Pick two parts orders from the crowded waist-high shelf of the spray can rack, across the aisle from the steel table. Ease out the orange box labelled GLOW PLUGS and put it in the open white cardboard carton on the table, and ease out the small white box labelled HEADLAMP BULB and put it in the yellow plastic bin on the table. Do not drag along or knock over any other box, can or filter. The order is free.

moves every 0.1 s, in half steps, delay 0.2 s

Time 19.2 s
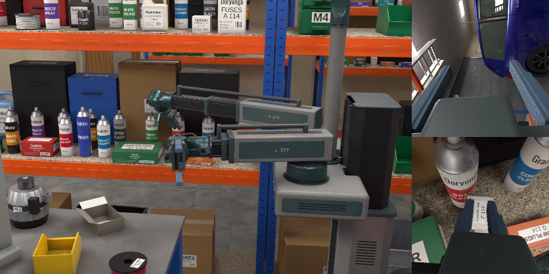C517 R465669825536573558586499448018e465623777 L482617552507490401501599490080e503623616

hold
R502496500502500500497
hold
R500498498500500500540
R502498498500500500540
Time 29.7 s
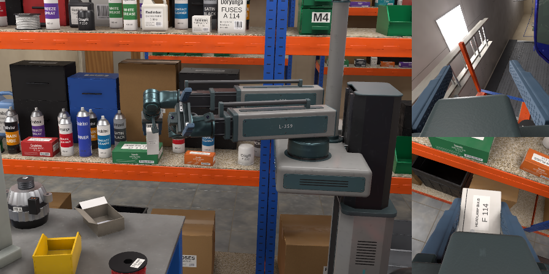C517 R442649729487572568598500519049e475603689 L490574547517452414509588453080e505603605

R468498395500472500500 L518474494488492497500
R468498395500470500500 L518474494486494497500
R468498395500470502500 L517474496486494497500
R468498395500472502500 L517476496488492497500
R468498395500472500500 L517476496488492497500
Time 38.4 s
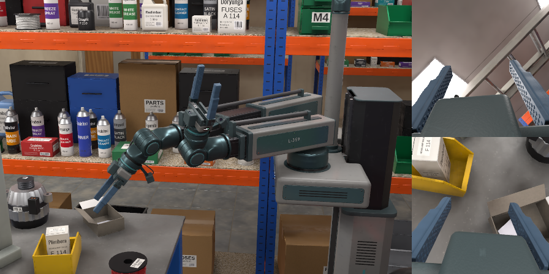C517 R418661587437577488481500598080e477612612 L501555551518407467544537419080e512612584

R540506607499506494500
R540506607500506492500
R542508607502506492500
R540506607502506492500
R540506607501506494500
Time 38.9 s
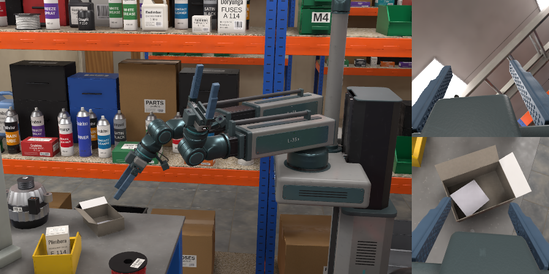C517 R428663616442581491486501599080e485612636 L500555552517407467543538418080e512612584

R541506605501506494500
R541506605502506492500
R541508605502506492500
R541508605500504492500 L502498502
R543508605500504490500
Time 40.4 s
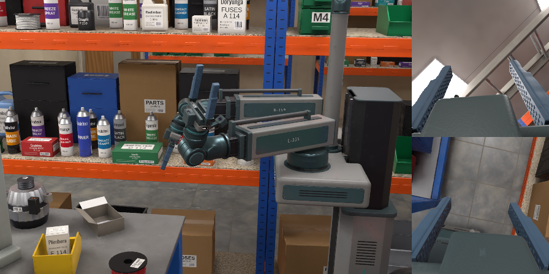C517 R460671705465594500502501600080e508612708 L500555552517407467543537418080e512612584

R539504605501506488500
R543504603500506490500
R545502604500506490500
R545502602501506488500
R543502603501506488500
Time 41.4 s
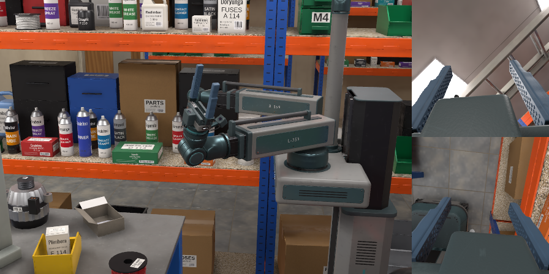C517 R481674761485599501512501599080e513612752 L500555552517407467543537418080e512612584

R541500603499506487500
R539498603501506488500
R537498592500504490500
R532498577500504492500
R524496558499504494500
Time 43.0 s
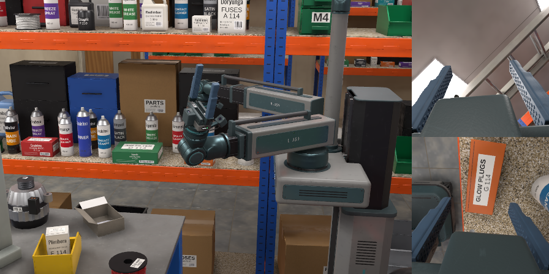C517 R496675801500600499520501598080e514612784 L500554552517407467543537418080e512612584

hold
R502500500 L502502498
R502510500e500514498 L502512498e498514500
R502526500e500528498 L502526500e498528500
R500542500e500540498 L502542500e498540502
R500552500e500544498 L502554500e495544505
R500558498e500546498 L502558498e495546505
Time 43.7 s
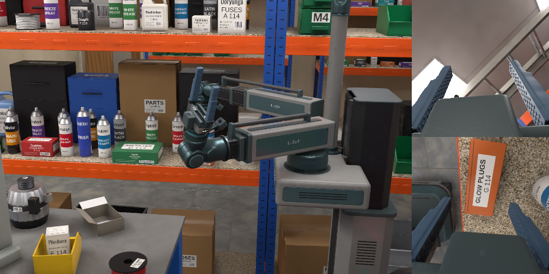C517 R496679801500600499520501598080e514617784 L500558552517407467543537418080e512617584

R502556498e500544498 L502554498e495544503
R502556500e500544498 L502552498496500499500e498544500
R502556500e500544500 L502554498e498544500
R502556500e500544498 L500552500e498544502
R502552498e500544498 L502550500e500544500
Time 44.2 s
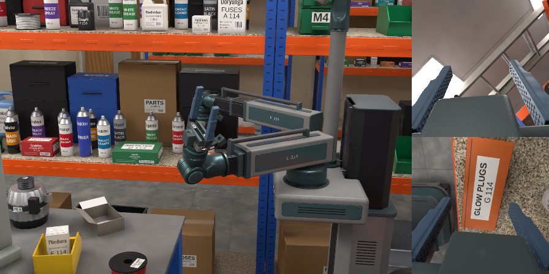C517 R496690801500600499520501598080e514628784 L500570551518408465543539419080e512628585

R500544500e500544498 L502540498e503544497
R500528500e500530500 L502526498e503530495
hold
hold
hold
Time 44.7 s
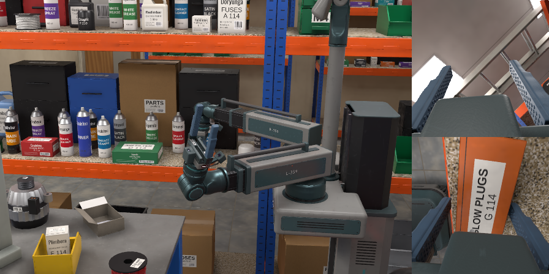C517 R496702801500600499520501598080e514639784 L500581551517407467543537418080e512639584

hold
R502498498500500500492
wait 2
R500498500
hold
R500498500500500500492
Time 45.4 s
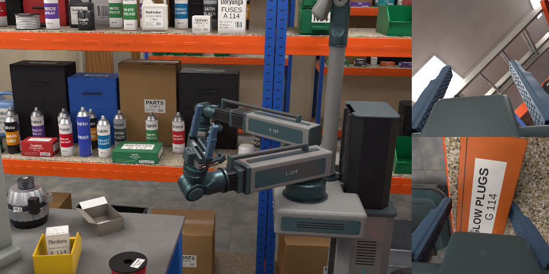C517 R496702801500600499520501598072e515639784 L500581551518407467543537418080e512639584

hold
R502498500500500500492
hold
R502498498500500500492
hold
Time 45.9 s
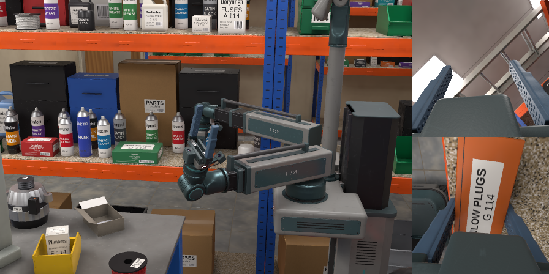C517 R496702801500600499520501598060e514639784 L500581551518407467543537418080e512639584

hold
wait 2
R500494500 L502494500
R500484500e502486500 L502486500e500486500
R502470500e502474500 L502472498e500474500
R502458498e502462498 L502458498e500462498
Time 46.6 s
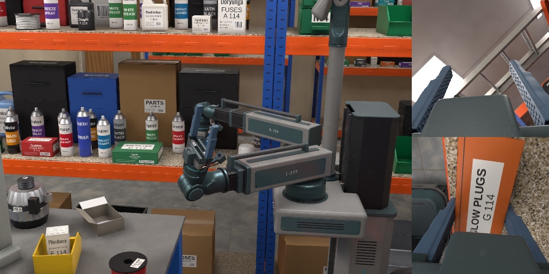C517 R496701801500600499520501598059e514638784 L500581552517407467543537418080e512638584

R502446498e502456498 L502448498e503456497
R500436500e502454498 L502438498e503454495
R500440500e502456500 L502444498e503456497
R502440500e502456498 L502444498e500456498
R502438500e502456498 L502444500e500456500
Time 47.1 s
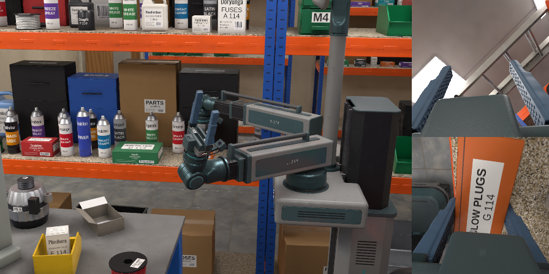C517 R496691801500600499520501598059e514629784 L500571551517407468543536417080e512629583

R502438500e502456498 L502442500e500456498
R500438498e502456498 L502444500e500456500
R500438498e502456498 L502444498e500456500
R502440498e502456498 L502446498e500456500
R502442500e502456498 L502446498e500456500
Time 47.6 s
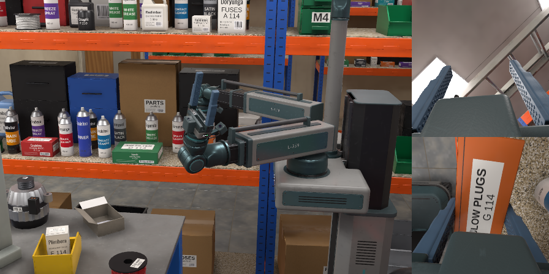C517 R496679801500600499520501598059e514616785 L500558552517407468543536417080e512616583

R502448500e502456498 L502454498e497456503
R500462500e500466498 L502466498e497466505
R500480498
hold
L502500500
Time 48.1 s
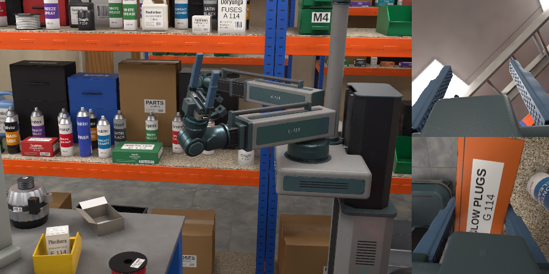C517 R496667801500600499520501598059e514604784 L500546551518407467543538418080e512604584

R502496500
hold
R503496497
R499496477
R494496452502502500500
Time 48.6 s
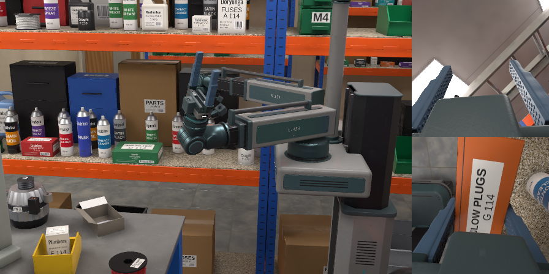C517 R496667801500600499520501598059e514604784 L500546552518407467543538418080e512604584

R488496422502504500500
R482496402500506500500
R474496394498508498500
R466496394497510495500
R459498395497512495500
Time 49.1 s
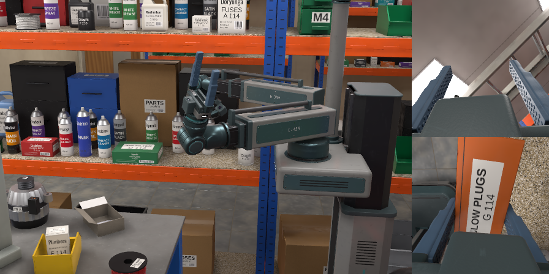C517 R493667783501600500523499597059e513604770 L500546552518407467543538418080e512604584

R458496399497512495500
R458496399497512495500 L502498498
R458496399497512495500
R459496397495512495500
R458496399495512495500
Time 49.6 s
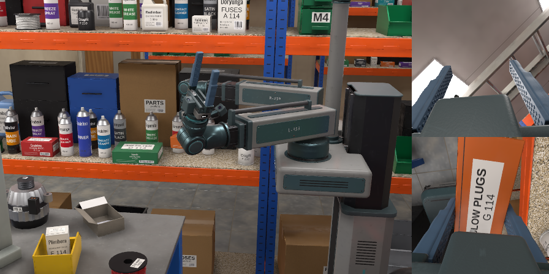C517 R482667755506600499534499594059e503604749 L500546551518407467543538418080e512604584

R458496399495512493500
R458496399497512493500
R457496398497512495500
R458496399495512495500
R458496399495512495500
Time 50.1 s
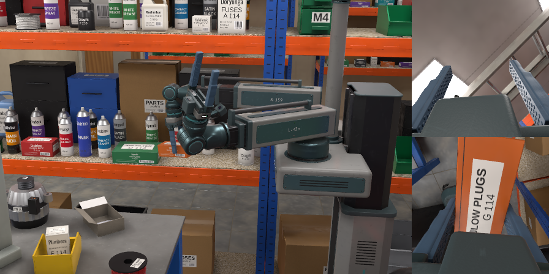C517 R471666727511599496544499590059e490604728 L500546551518407467543538418080e512604584

R458496399495512495500
R458494399495512495500
R458494399495514495500
R458494399495514495500
R458494399495512495500
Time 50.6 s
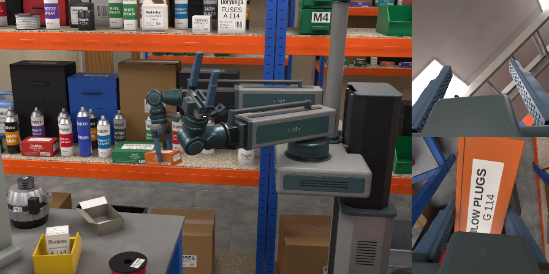C517 R458666696516598490555500583059e474604704 L500546551518407467543538418080e512604584

R458494399495512497500
R458494399495512497500
R458494399495512495500
R457494398495512495500
R458494399495512497500
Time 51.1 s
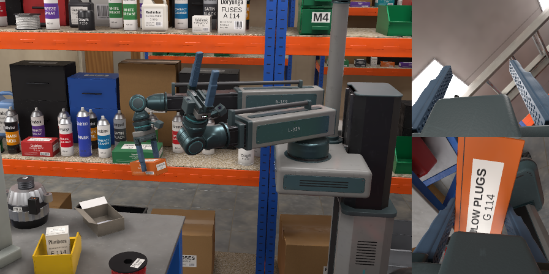C517 R448665671519597485564500577059e463604688 L500546551518407467543538418080e512604584

R458492399495512497500
R458492401495512497500
R458492401495512497500
R458492399495512495500
R457492398495512495500
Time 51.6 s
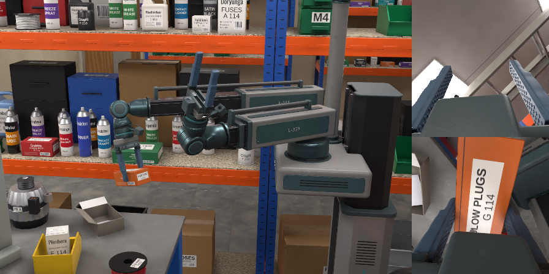C517 R435664641521595478573500568059e446604663 L500547551518407467543538418080e512604584

R456492400495514497500
R458492401492514498500
R464492410495512497500
R469492424495508497500
R477492446496506499500
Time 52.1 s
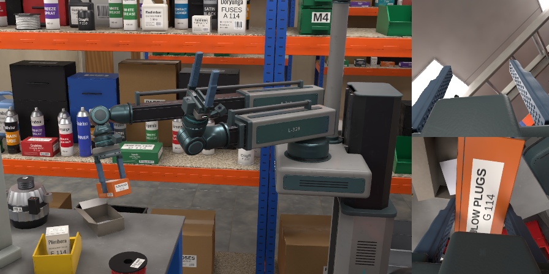C517 R425663616521593472580500560059e436604646 L500547551518407467543538418080e512604584

R487494464496504499500
R496494483
hold
hold
hold
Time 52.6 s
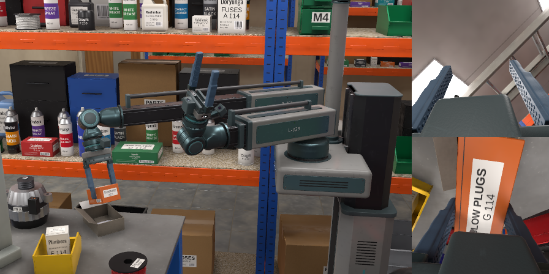C517 R420662604522592468582500557059e429604635 L500547551518407467543538418080e512604584

R504496509500502500500
R507496514
R506496511
hold
hold
R502498502 L503498503
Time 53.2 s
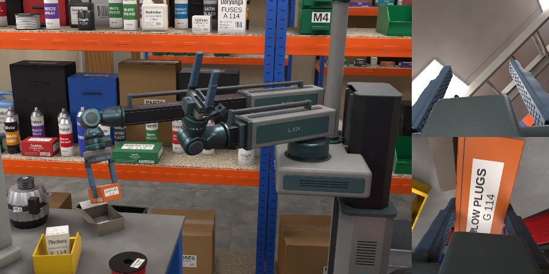C517 R421662606522592468583500556059e430604637 L500547551518407467543538418080e512604584

R503506503e500510502 L503508503e500510500
R503522503e500526502 L503524503e500526500
R502538502e500540500 L503540503e500540502
R502548502e503544497 L503550503e499544504
R502552502e503546495 L503552503e497546505
R502548500e503544497 L503550503e500544502
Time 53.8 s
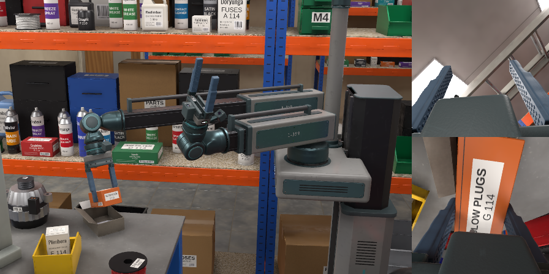C517 R421667606522592468583500556059e430609637 L500552551518407467543538418080e512609584

R502540500e500544502 L504542501e502544498
R504524501e499532504 L504526501e503532497
hold
hold
R502494502 L503496503
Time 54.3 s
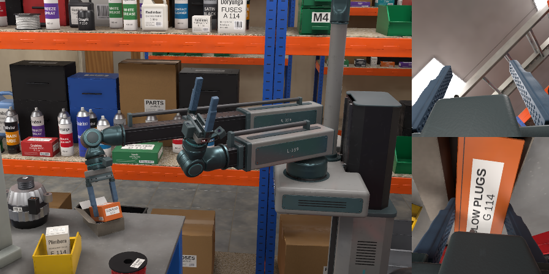C517 R421679606522592468583500556059e430621637 L500563551518407467543538418080e512621584

hold
hold
R502496502500500500513
hold
hold
hold
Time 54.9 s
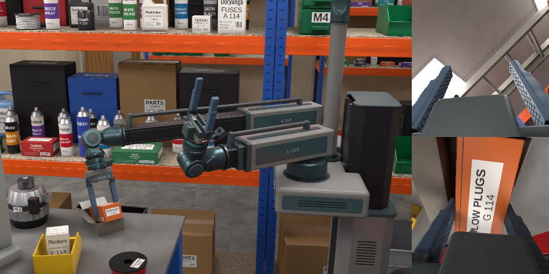C517 R421679606522592468583500556060e430621637 L500563551518407467543538418080e512621584

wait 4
R504492501 L503492503
R504482501e502484498 L503480503e500484500
R502464500e502468500 L503464503e500468500
R502450502e499458504 L503450503e500458498
R502440502e497454505 L503440503e503454495
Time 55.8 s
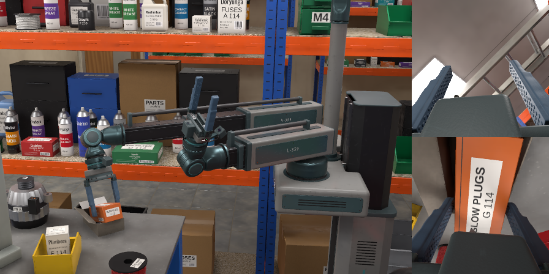C517 R421677606522592468583500556072e430619637 L500562551517407467543537418080e512619584

R503440503e499456506 L504440501e503456495
R504442501e500456502 L504442501e502456498
R502442500e500456502 L503442503e500456500
R502446500e500456498 L503446503e500456502
R502460502e505458495 L503458503e497458505
